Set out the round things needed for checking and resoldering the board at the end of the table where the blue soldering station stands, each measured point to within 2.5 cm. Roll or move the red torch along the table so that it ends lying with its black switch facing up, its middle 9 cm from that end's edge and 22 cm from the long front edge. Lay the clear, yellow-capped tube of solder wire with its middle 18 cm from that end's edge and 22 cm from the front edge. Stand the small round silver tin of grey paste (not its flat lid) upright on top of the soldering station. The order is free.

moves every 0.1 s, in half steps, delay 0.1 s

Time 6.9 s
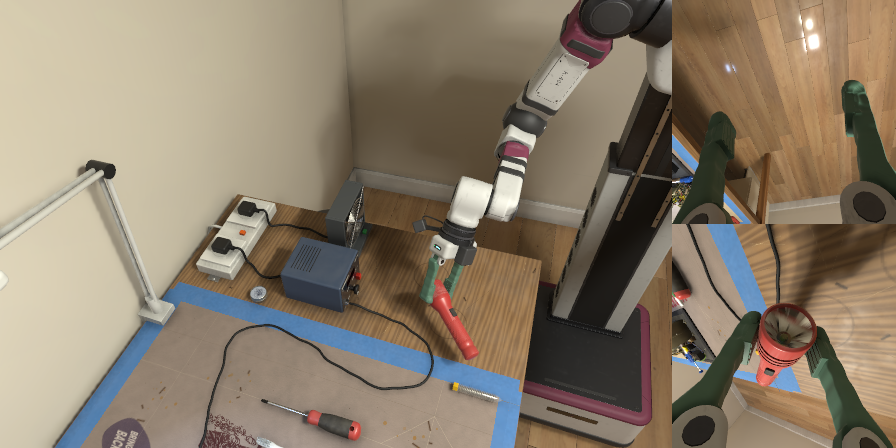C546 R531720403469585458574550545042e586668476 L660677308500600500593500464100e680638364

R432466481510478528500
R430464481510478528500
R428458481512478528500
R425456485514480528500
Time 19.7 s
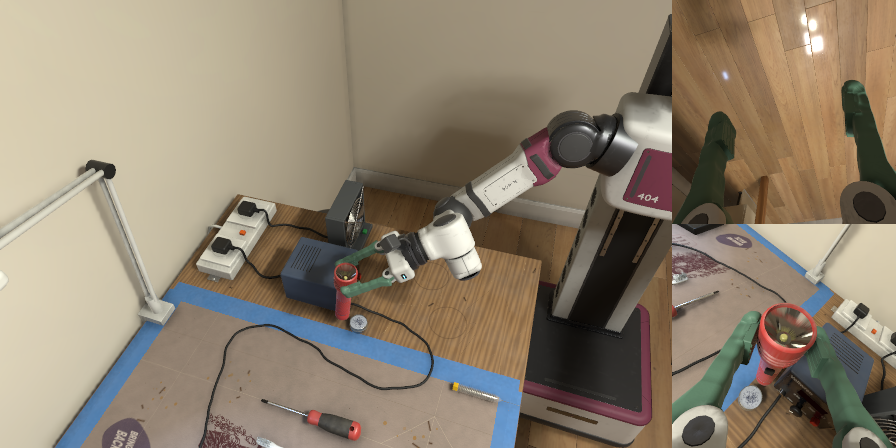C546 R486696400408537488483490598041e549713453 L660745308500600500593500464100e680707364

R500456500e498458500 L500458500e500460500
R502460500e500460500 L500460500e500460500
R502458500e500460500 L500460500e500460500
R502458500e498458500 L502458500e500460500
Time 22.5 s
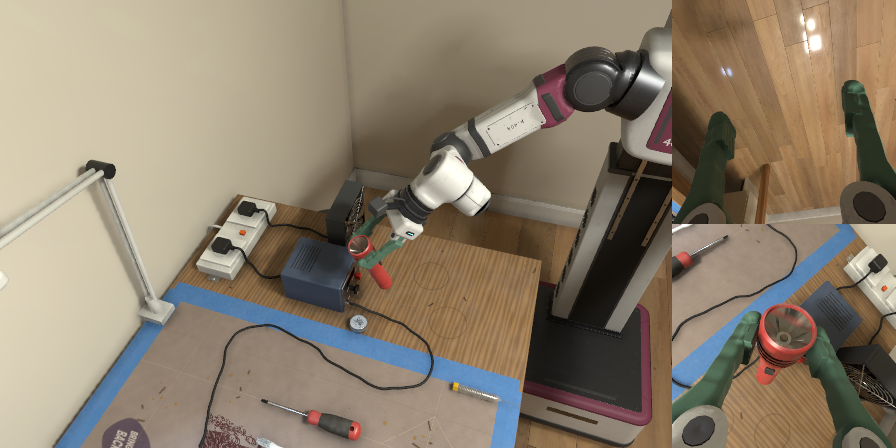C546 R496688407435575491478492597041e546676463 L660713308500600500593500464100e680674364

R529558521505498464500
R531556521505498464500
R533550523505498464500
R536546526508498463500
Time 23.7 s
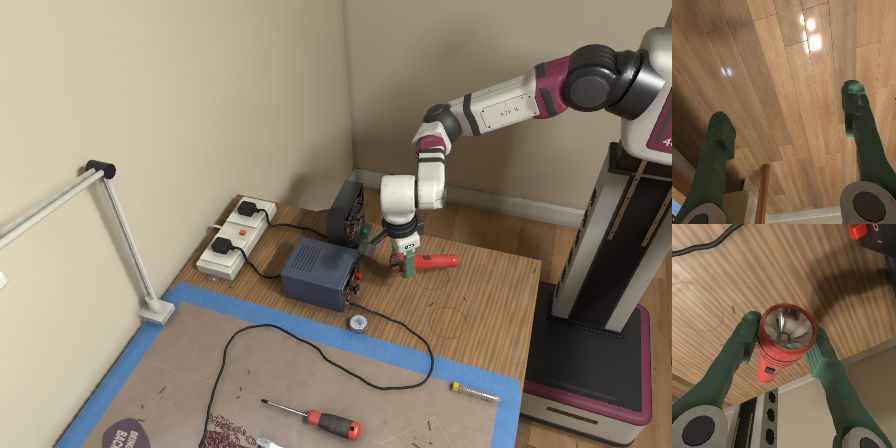C546 R519720425511599507469496595041e543667476 L660713308500600500593500464100e680674364

R534540529511498467500
R527546524508496473500
R519548519507496479500
R508542513506498487500
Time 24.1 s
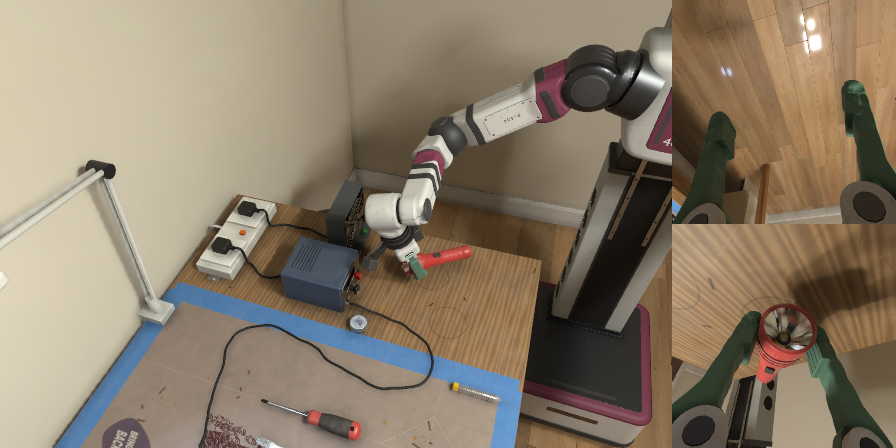C546 R526730432533593515466497594041e546673473 L660713308500600500593500464100e680674364

R501534506503498494521
R500516502
hold
hold
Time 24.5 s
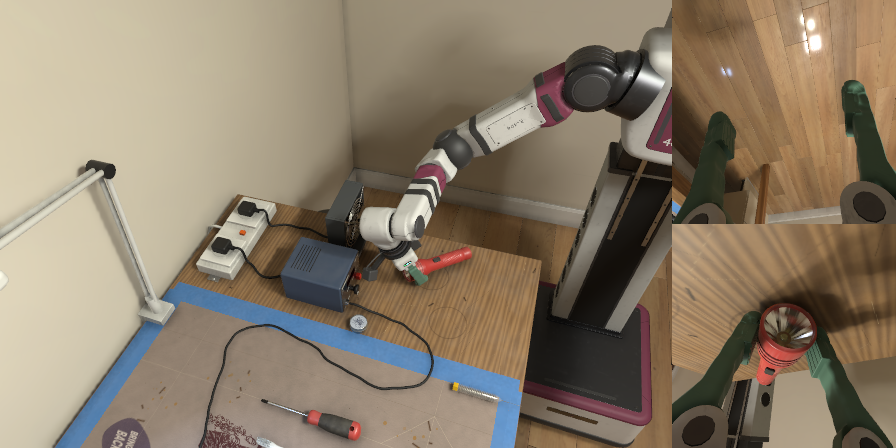C546 R526736433537591517465497593042e548678469 L660713308500600500593500464100e680674364

R500500500500500500500
hold
R500500500
hold
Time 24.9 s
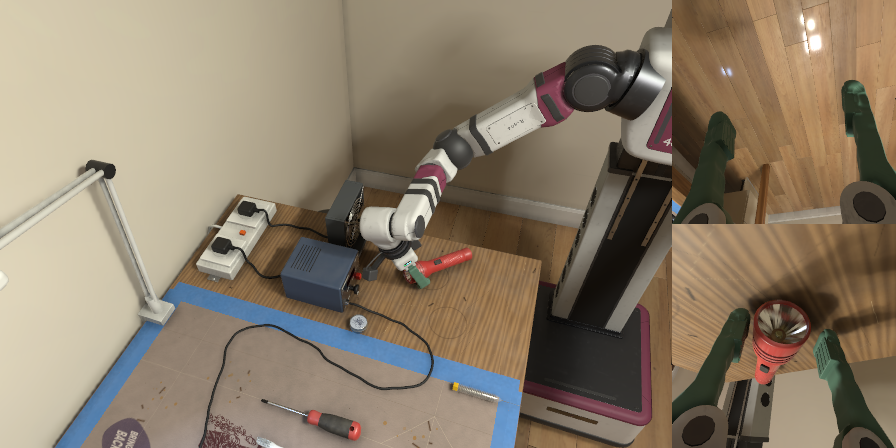C546 R526736433537591517465497593063e548679469 L660713308500600500593500464100e680674364

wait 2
R491468495
R482438485500500502497
R480434460497504508500
R481446436496508512495
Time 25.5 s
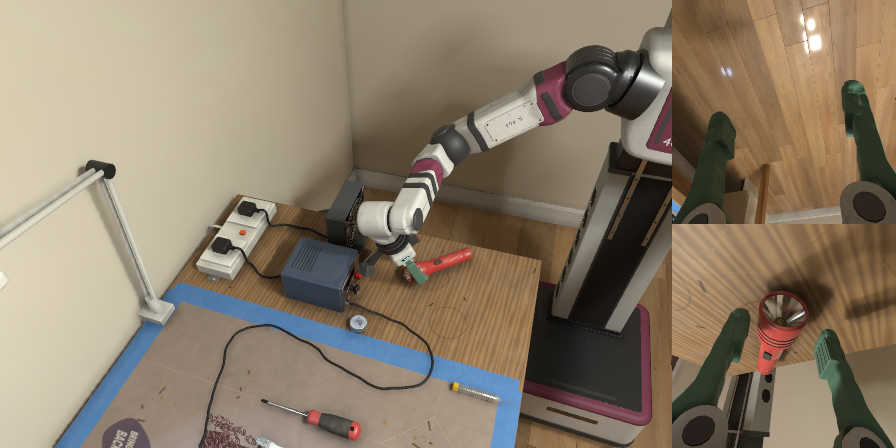C546 R524729431536592517465497593063e546675469 L660713308500600500593500464100e680674364

R485468415493510517500
R491488401493512521497
R493498398492514523500
R495502398492514525500
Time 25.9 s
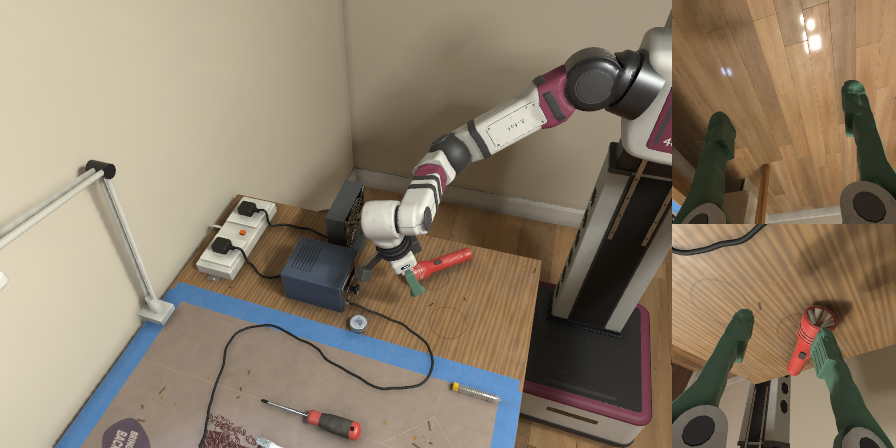C546 R521721414526596510472497596055e545675457 L660713308500600500593500464100e680674364

R503502399492512525500
R515502403494512525495
R532504408494514527500
R546506414494514527497
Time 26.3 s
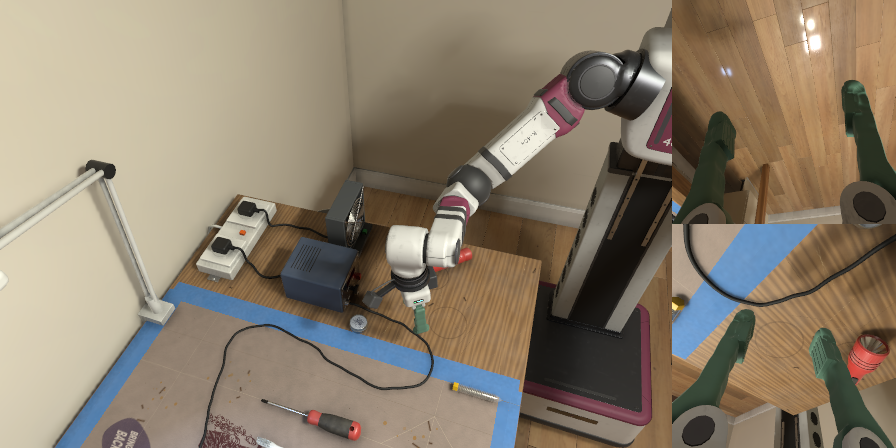C546 R522722392509600504482498598051e553681439 L660713308500600500593500464100e680674364

R557508420496514526500
R562508425496514524497
R562506429496512524500
R557506434499512522500
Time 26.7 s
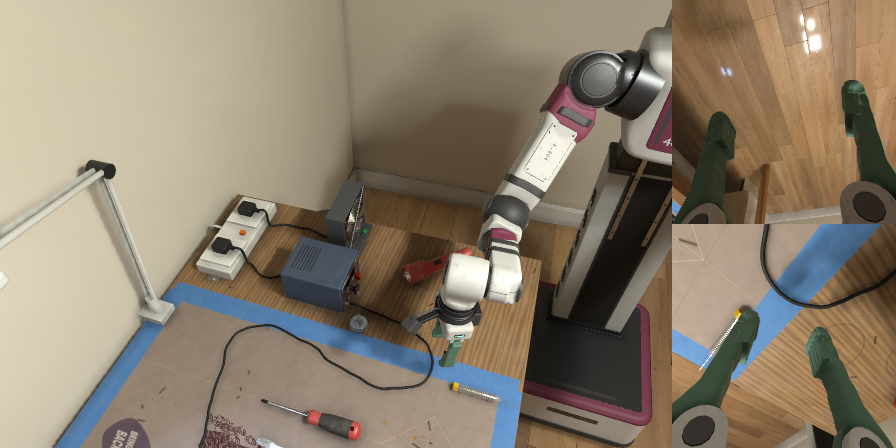C546 R534723374490599500493499600045e570687424 L660713308500600500593500464100e680674364

R547504444499510520500
R537502455500508516500
R522502475
hold
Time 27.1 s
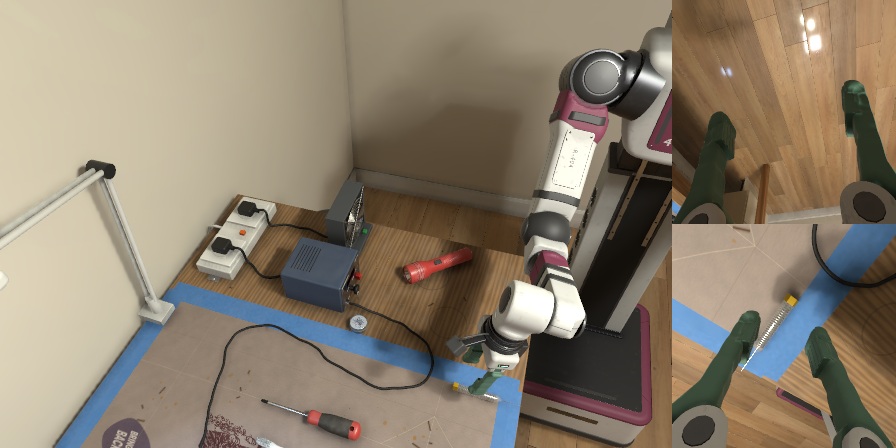C546 R545724361475597500501500600045e585687413 L661713308500600500593500464100e680674364

hold
hold
R500500502500500502500
R500500500
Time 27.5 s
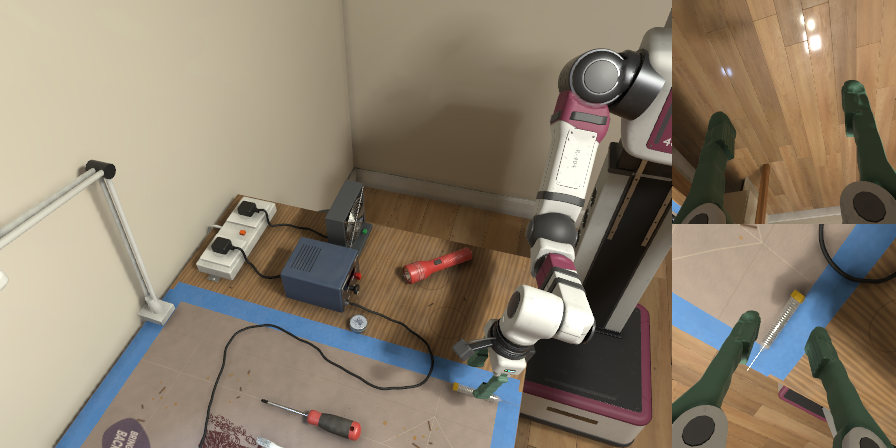C546 R546724360475597500502500600045e586687412 L660713308500600500593500464100e680674364

R498512500500500500500
R494534501
R491548503
R492548501
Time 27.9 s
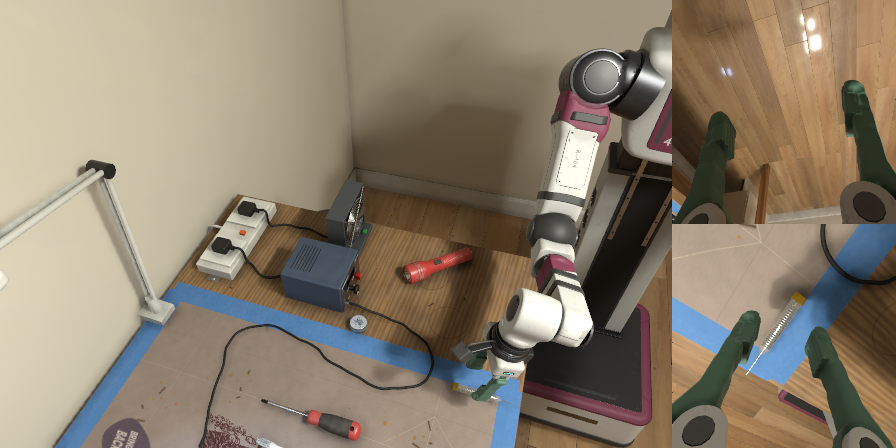C546 R545728360474597501502500600045e586688413 L660713308500600500593500464100e680674364

R494540501500500500490
R496530501
R496518499
R498508500
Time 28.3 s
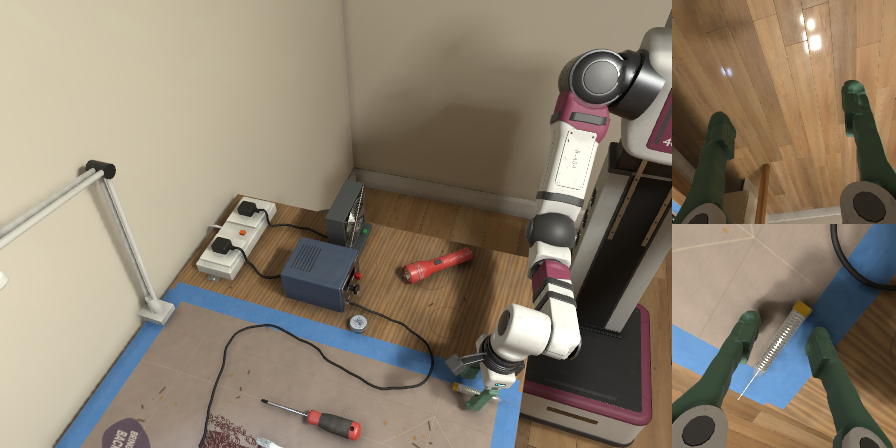C546 R544737360474597501502499600045e586688414 L660713308500600500593500464100e680674364

R500500500
hold
R500500500498500500465
R500500500
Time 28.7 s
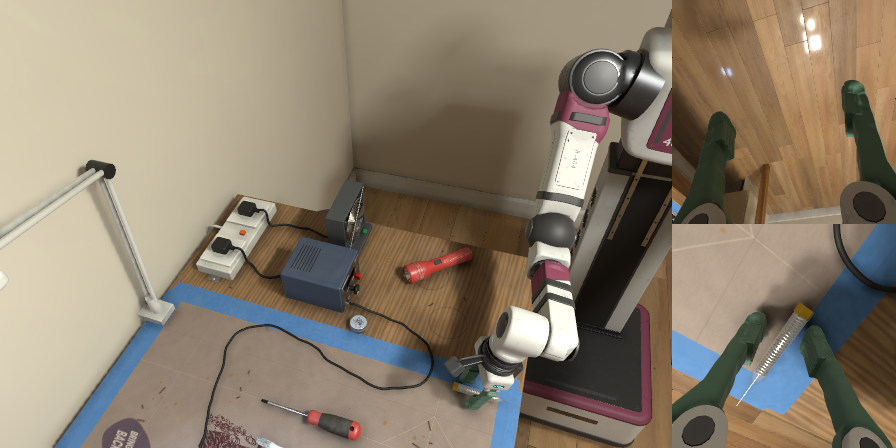C546 R544738360474597501502500600035e586688414 L660713308500600500593500464100e680674364

R500498500500500500500
hold
hold
R500500500
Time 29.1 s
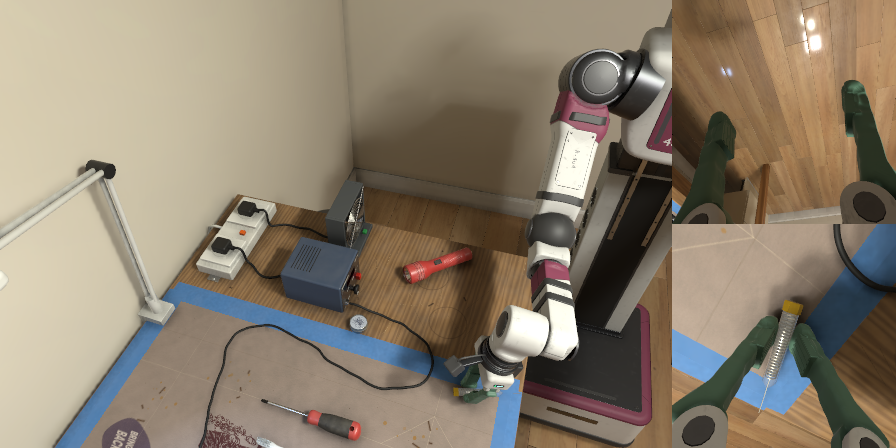C546 R544738360474597500502500600013e586688414 L660713308500600500593500464100e680674364

hold
hold
R502494500
R504484501
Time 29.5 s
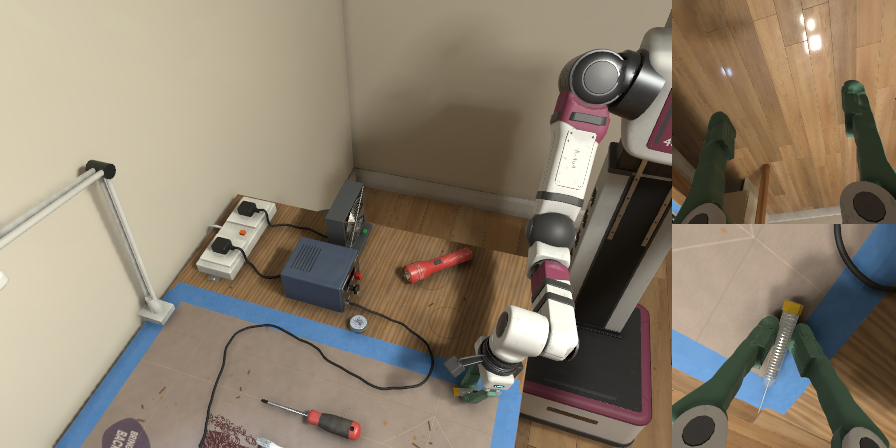C546 R544738360474597500502500600012e586688414 L660713308500600500593500464100e680674364

R504476501
R504472501
R504476501
hold
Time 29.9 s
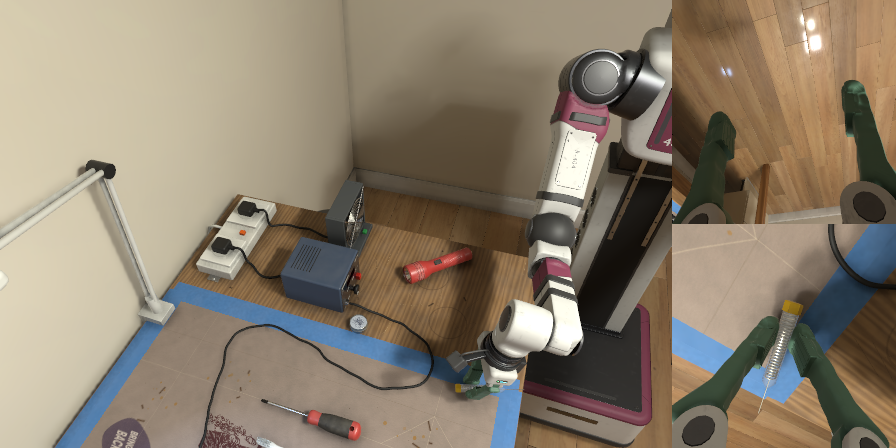C546 R544733360474597500502500600012e586688414 L660713308500600500593500464100e680674364

hold
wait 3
R500500500
hold
hold
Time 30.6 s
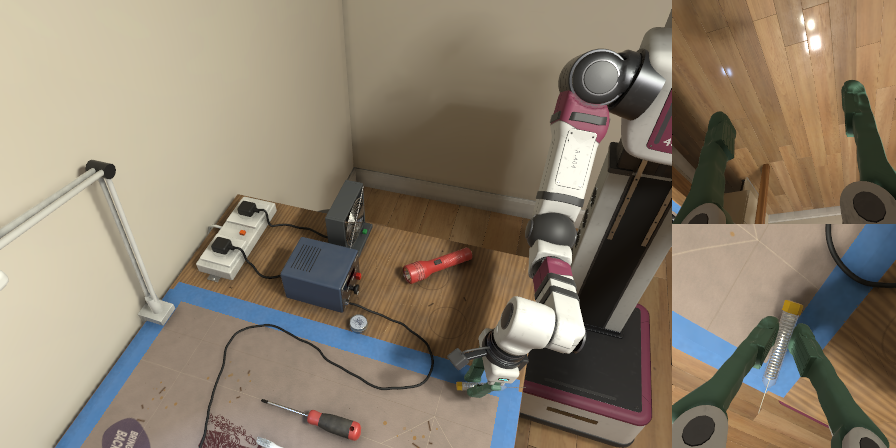C546 R545732360474597500502500600012e586688414 L660713308500600500593500464100e680674364

R489500533500490500500
R476502567500482500500
R471504587500478500500
R470502590500478500500
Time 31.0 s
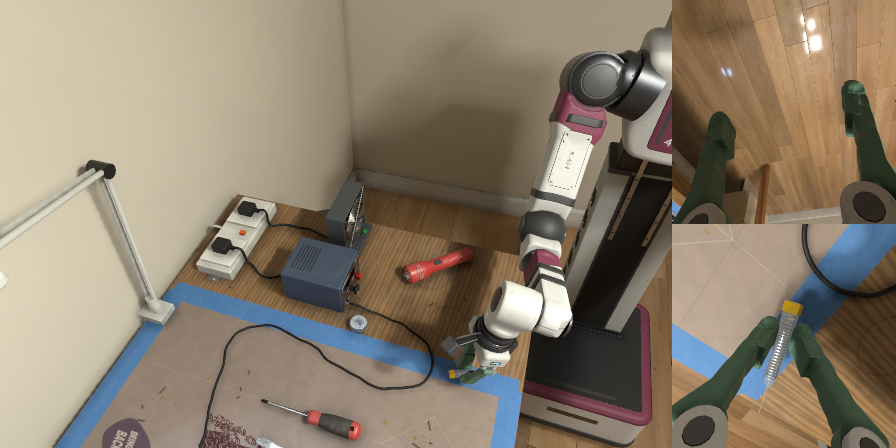C546 R541732369474597497493501600012e584693421 L661713308500600500593500464100e680674364

R470502590502478500500
R470502590502476500500
R470502589502476498500
R470502589500476498500
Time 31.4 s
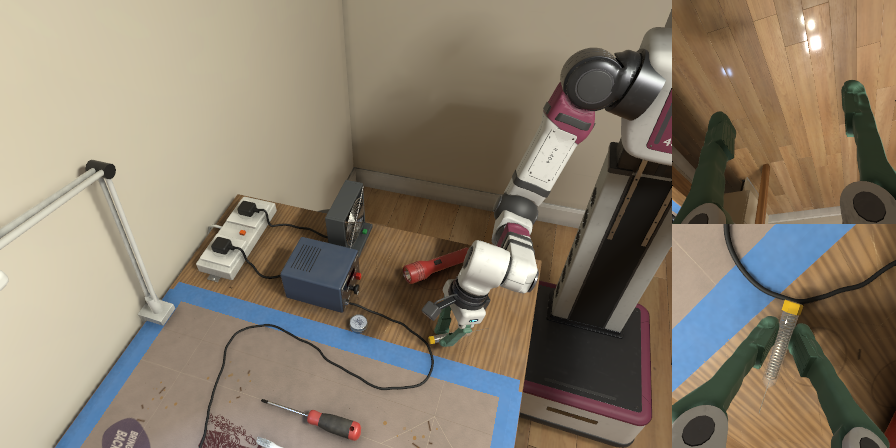C546 R534732389474596493475500597012e578699441 L660713308500600500593500464100e680673364

R471504587500478500500
R471504581500478500500
R477510569500482500500
R484516554500486498500
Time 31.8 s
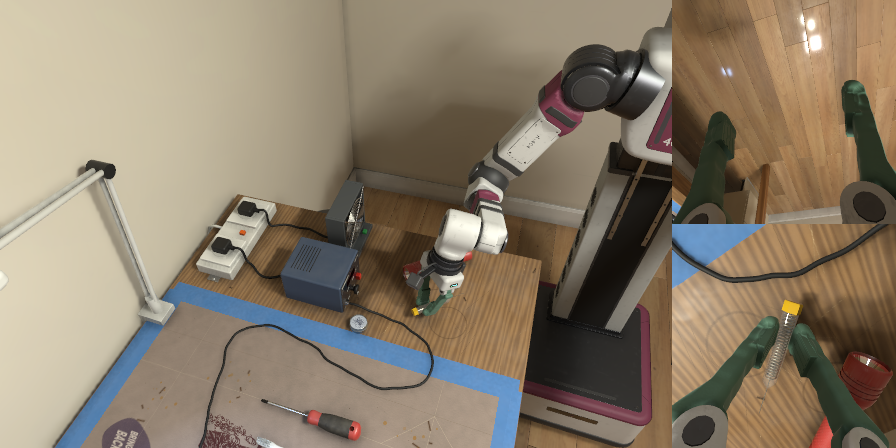C546 R528733408476596489458500591012e569697464 L660712308500600500593500464100e680674364

R489520531
R494522513500496500524
R499516504
hold
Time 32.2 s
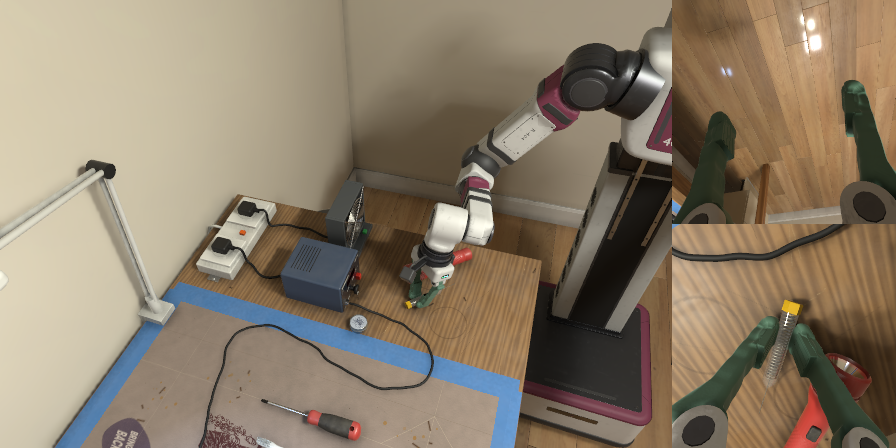C546 R525738414478597488453500588012e566694474 L660713308500600500593500464100e680674364

hold
hold
hold
L500500500
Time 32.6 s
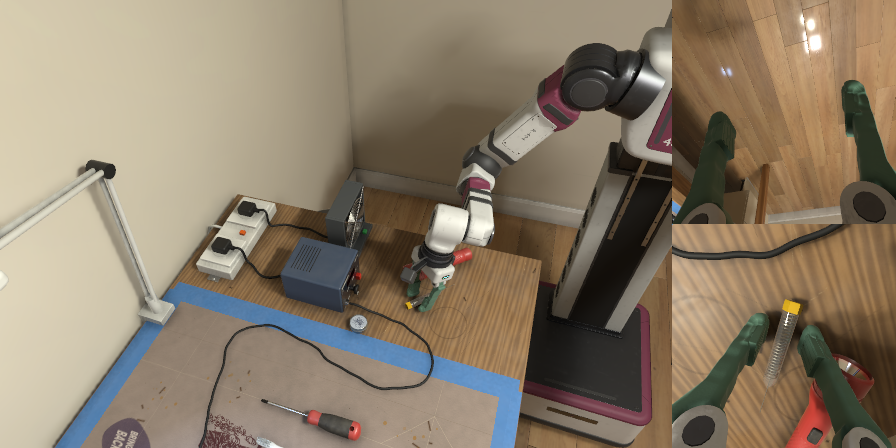C546 R526738414477597488453500588035e567695474 L661713308500600500593500464100e680674364

hold
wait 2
R504468503
R502438502502498500504
R473436490504490503500
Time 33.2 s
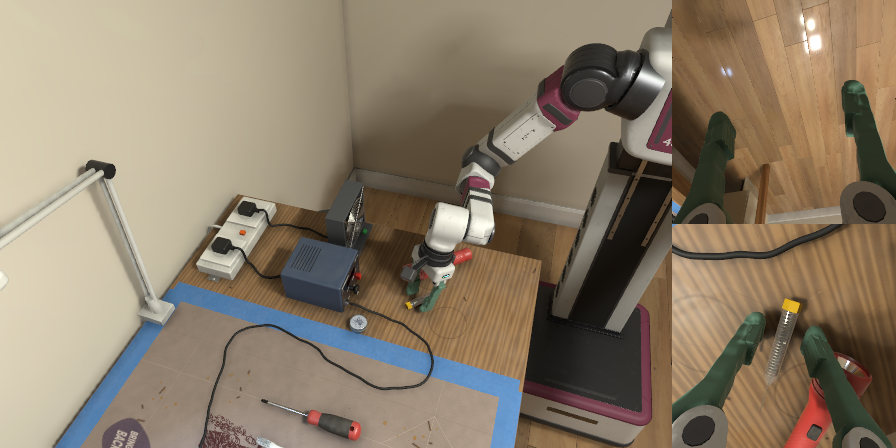C546 R526735414477597488453500589036e565693475 L660713308500600500593500464100e680674364

R439450476504484503508
R418472467506480501500
R411488462506478503511
R413494462503478505500
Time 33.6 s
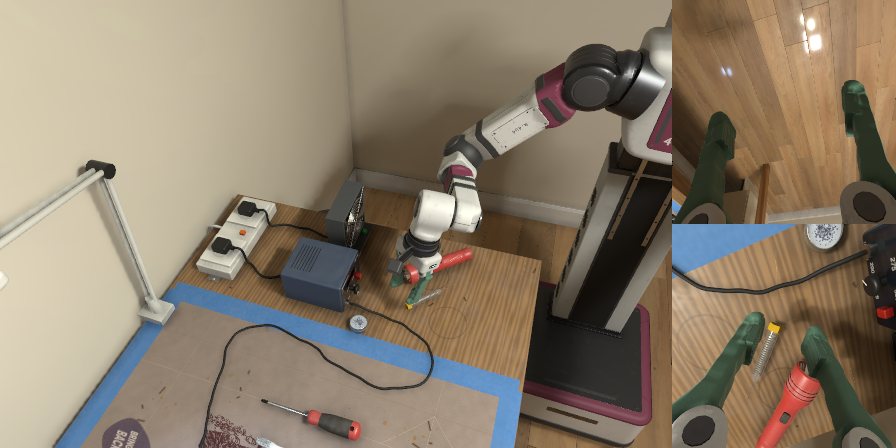C546 R515725410477597488444497583040e554684470 L661712308500600500593500464100e680674364

R418494467503478505503
R430494471503482505500
R445496477503486507500
R470500487
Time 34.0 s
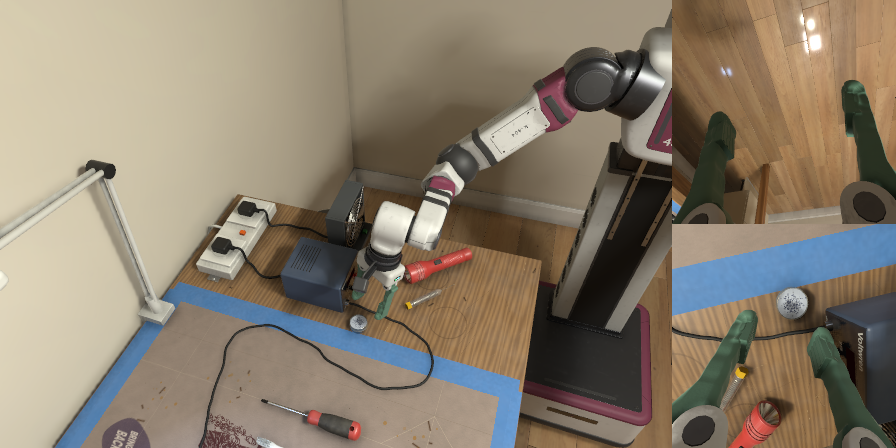C546 R497724402477597488432493573050e548679456 L661713308500600500593500464100e680674364

hold
hold
hold
R498524500
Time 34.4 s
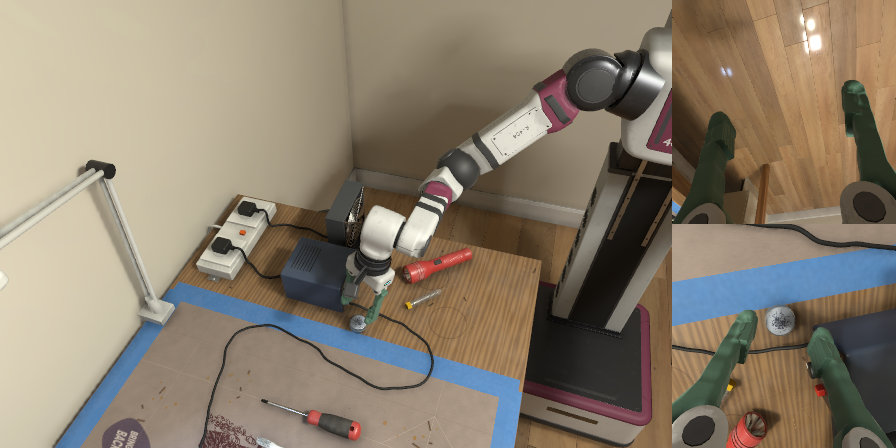C546 R493724400476596488430491571050e548678452 L660713308500600500593500464100e680674364

R494546497
R494552497
R496544497
R496534497
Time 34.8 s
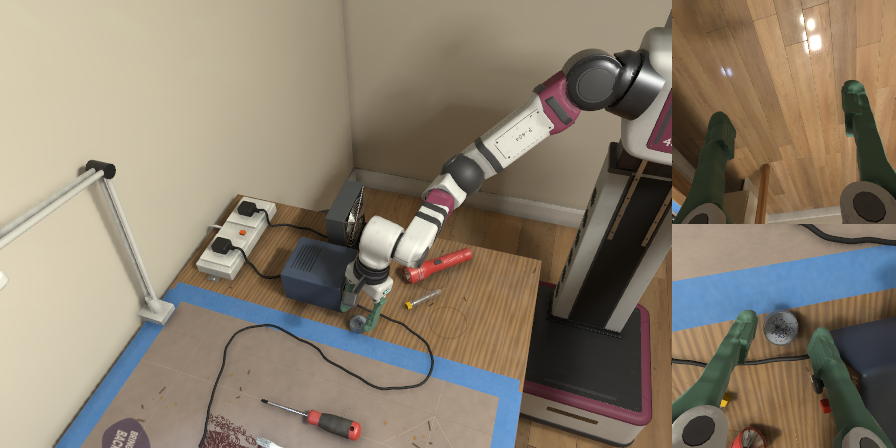C546 R492732400476596488430492571050e550681449 L660713308500600500593500464100e680674364

R498524500
R500512500
hold
R500500500
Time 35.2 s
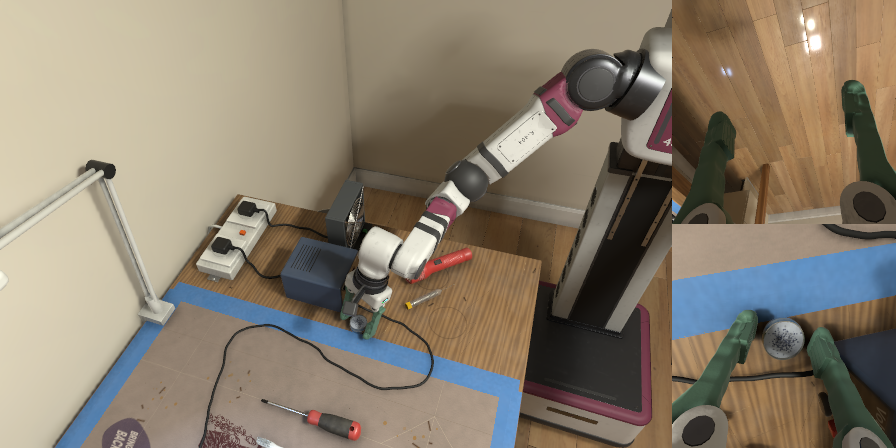C546 R492737400476596488430491571050e552682447 L660713308500600500593500464100e680674364

R500500502500500500460
R500500502500500500460
R500500500500500500460
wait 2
R500498500500500500460
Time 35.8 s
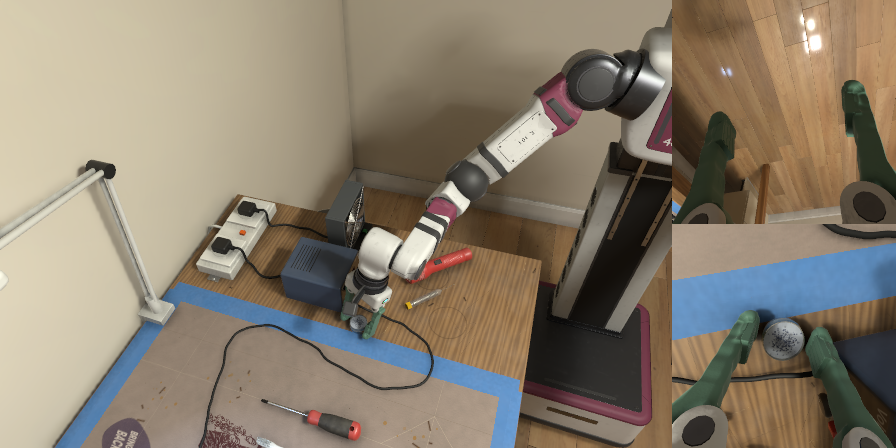C546 R492737400476596488430491571044e552682447 L660713308500600500593500464100e680674364

R500498500500500500490
R500500500500500500490
R500500500500500500490
hold
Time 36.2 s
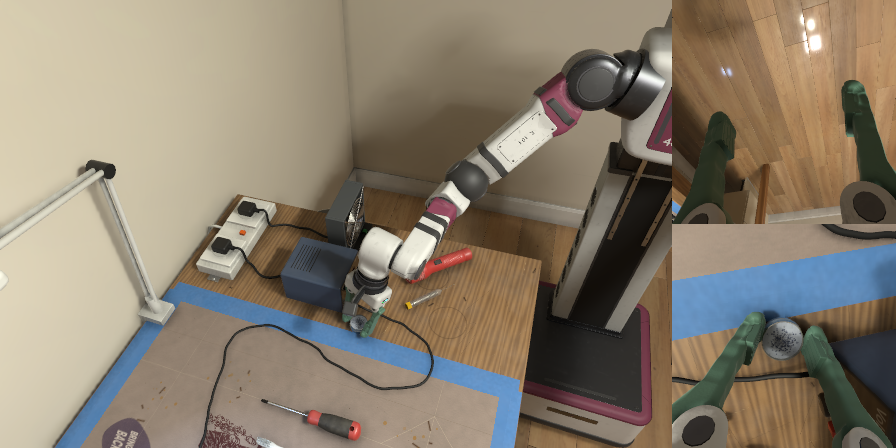C546 R492737400476596488430491571037e552682447 L660713308500600500593500464100e680674364

R500496500
R502484498
R502470498
R502462498
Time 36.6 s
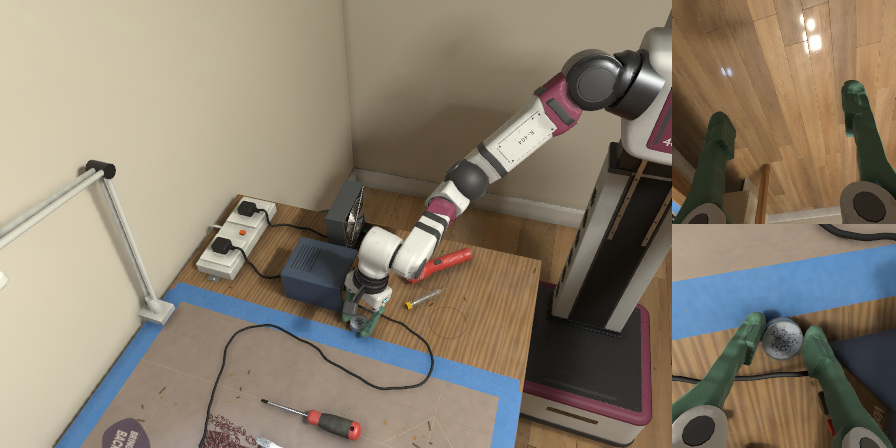C546 R492736399476596488430491571036e552682447 L660713308500600500593500464100e680674364

R502462498
R502476498
hold
hold
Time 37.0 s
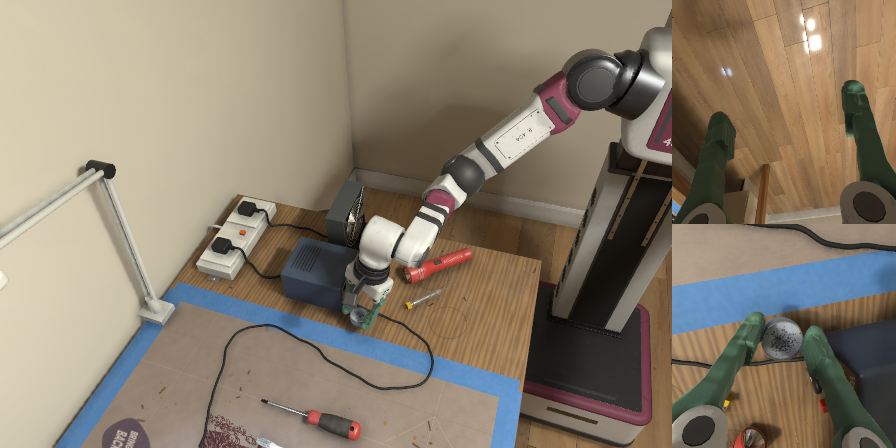C546 R492729399476596488430491571036e550680449 L661713308500600500593500464100e680674364

hold
R500462500
R499424504
R497404510
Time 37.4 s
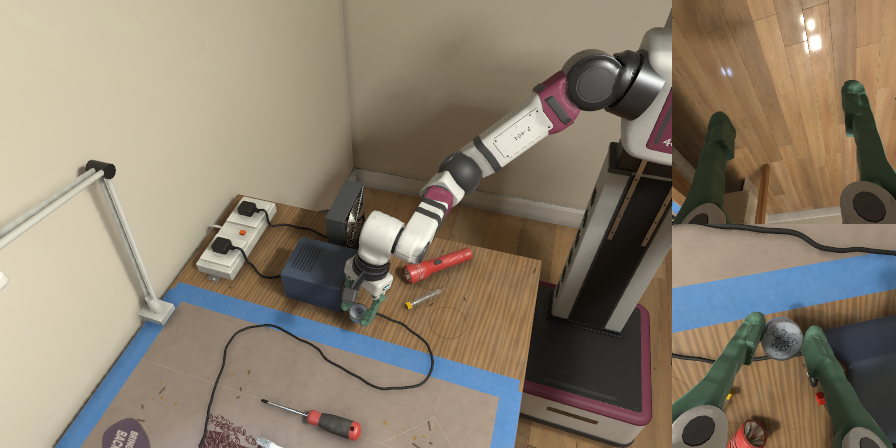C546 R492723399475596488430491571036e549679450 L660713308500600500593500464100e680674364

R491404519500504498500
R473432546500512498500
R454468576500518498500
R446494589500522500500
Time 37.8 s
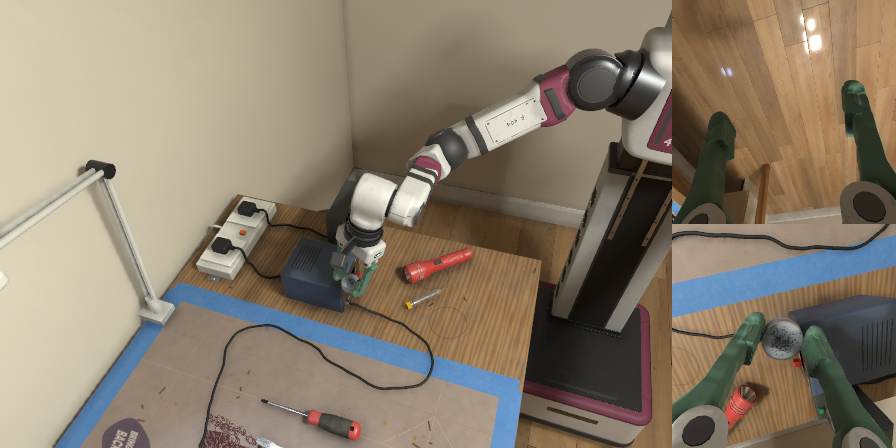C546 R488706406475596489434491575036e542669456 L661713308500600500593500464100e680674364

R446506589500524500500
R456518574500520500500
R467526556500514502500
R481532530500508502500
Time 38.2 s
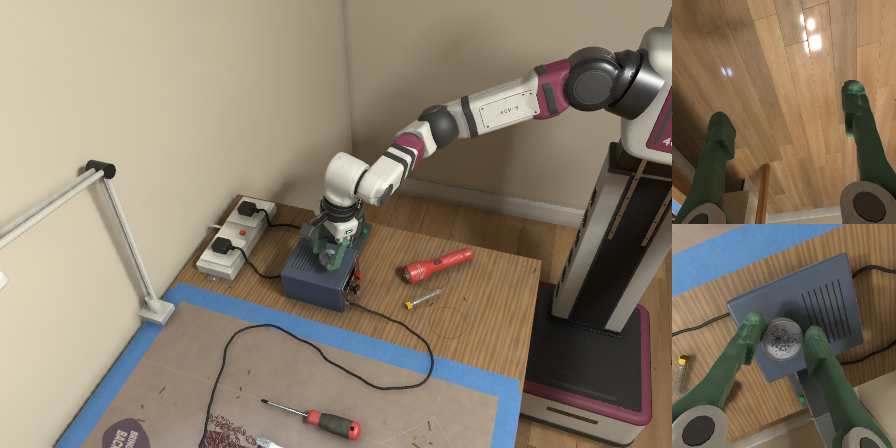C546 R477709424474596493447492584036e539662467 L660712308500600500593500464100e680674364

R495532509500502502518
R500520500
R500506500502500500500
R500502500
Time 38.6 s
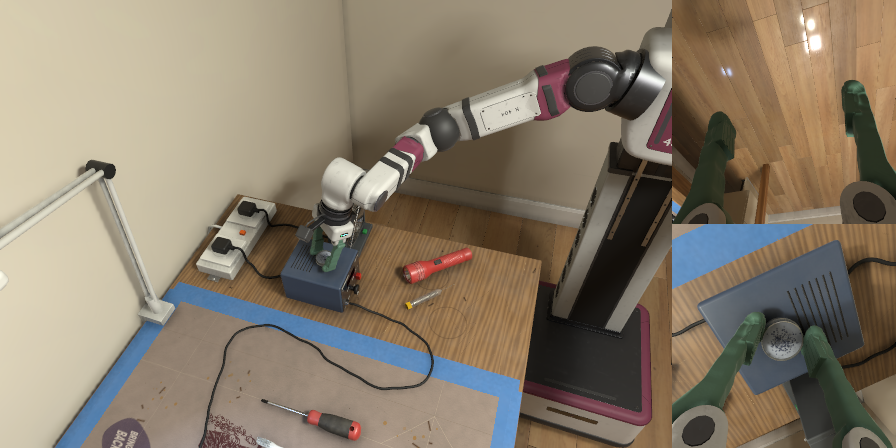C546 R475714427473596494449492585037e540664467 L661713308500600500593500464100e680674364

R500500500
hold
hold
hold
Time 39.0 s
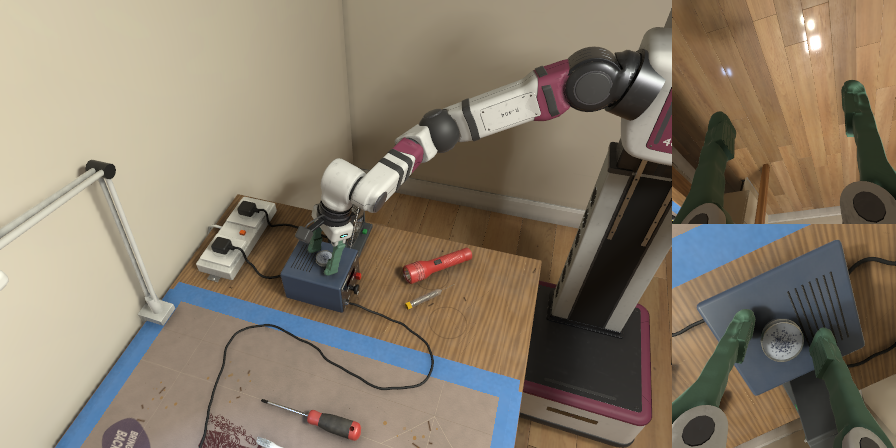C546 R475714427474596494449491585055e540664467 L661713308500600500593500464100e680674364

hold
R508464501
R516426504500500500512
R527406508
R535402511498500500526
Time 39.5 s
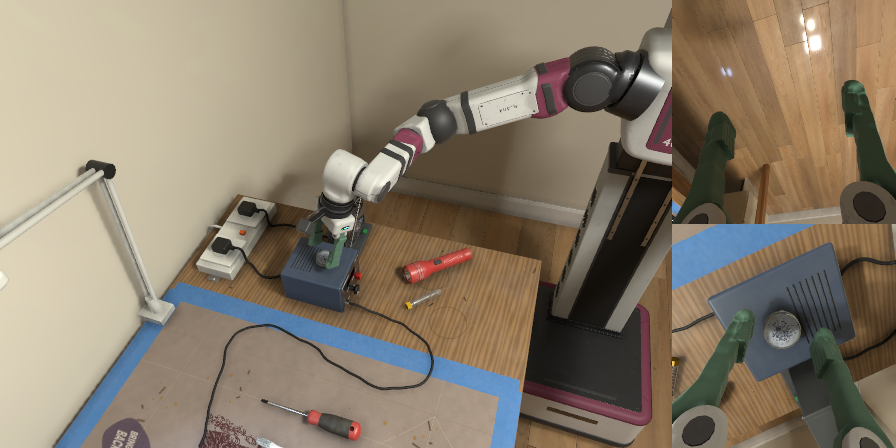C546 R476706427473596494449491585055e538659471 L660713308500600500593500464100e680674364

R537410510
R535428507500500498500
R524460504
hold
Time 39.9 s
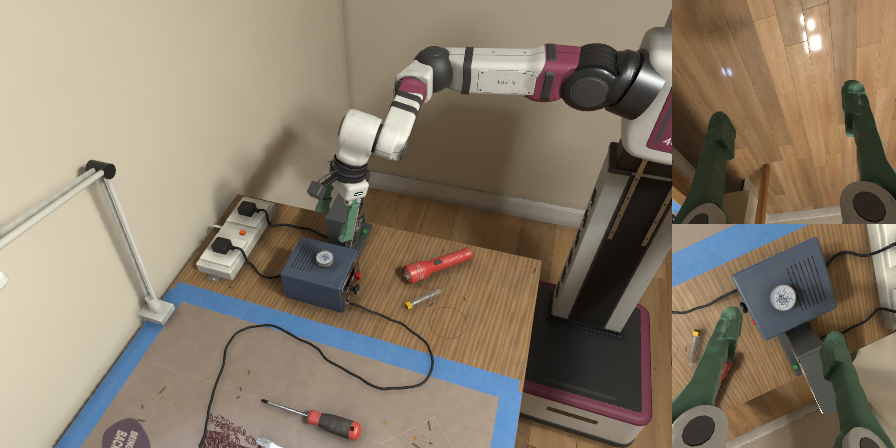C546 R484688429472596494449491586080e537634482 L660712308500600500593500464100e680674364

R500498500
hold
hold
hold
